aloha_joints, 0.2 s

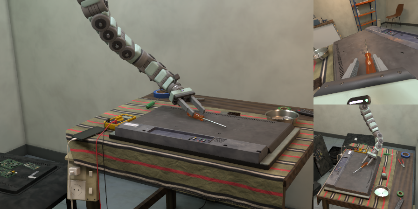R joints -28 6 -11 7 74 22 125, 581 186 829, 84 -36 -41, -40 -92 0, 50. Torso joints 494. Base. Camera 1452 -1513 1438, -52 81 -29, 85 53 -4
[-0.486, 0.106, -0.195, 0.118, 1.286, 0.382, 2.173, 0.46, 0.494, 0.000, 0.000, 0.000]

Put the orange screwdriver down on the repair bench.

[-0.460, 0.061, -0.234, 0.193, 1.263, 0.367, 1.971, 0.46, 0.494, 0.000, 0.000, 0.000]
